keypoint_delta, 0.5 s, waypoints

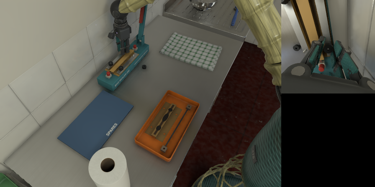R -100 741 903, 1 100 0, -52 1 85, 26. Base. Camera 832, -1 78 62, 100 1 0

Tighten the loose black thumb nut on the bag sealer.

R501499500527500548471500455 B500500500
